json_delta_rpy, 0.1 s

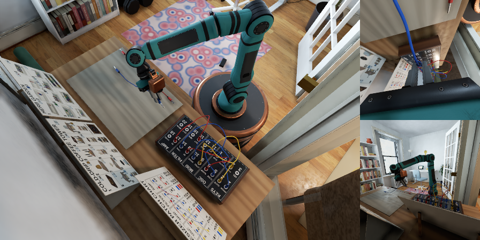R 581 -239 185, 15 65 -74, -98 20 -3, 12. Base. Camera 1005 149 1113, -39 -23 -89, -60 79 6

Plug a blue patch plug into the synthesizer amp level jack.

{"arm": {"position": {"x": 9.3, "y": 14.4, "z": 7.1}, "rotation": {"roll": -4.1, "pitch": 6.9, "yaw": -3.6}, "grip": 0.00}}
